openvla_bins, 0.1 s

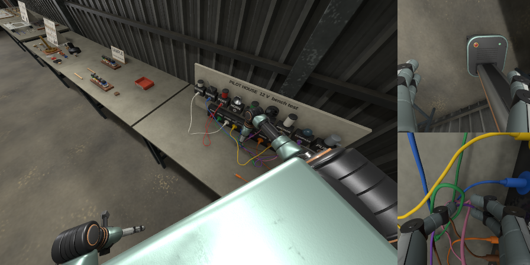R 285 47 869, 0 60 80, 53 -68 51, 20, tips 0 -19 145, 12 18 147, -12 18 146. L -302 413 524, 1 59 80, 93 -29 20, 126, tips 0 75 145, 12 -74 147, -12 -74 147. Base. Head -26 53. Camera 799, 0 -60 -80

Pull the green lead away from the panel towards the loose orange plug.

128 128 128 128 128 128 36 128 129 128 128 126 127 128 126 128 128 128 128 128 128 128 255 128 128 128 128 128 128 128 128 128 128 128 128 128 128
